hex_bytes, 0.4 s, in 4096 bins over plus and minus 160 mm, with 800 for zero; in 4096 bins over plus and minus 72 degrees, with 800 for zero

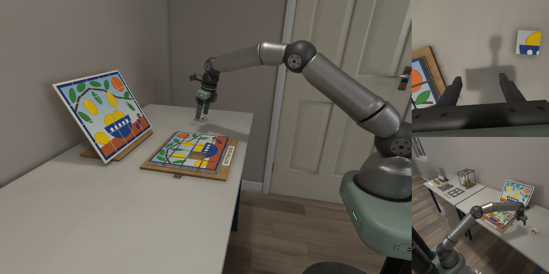R -10 340 1096, -20 97 14, 45 -3 89, 66. Base. Camera 415, 1 38 92, 100 -2 0

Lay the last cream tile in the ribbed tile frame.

A6DC769347F08D18BD667800800800
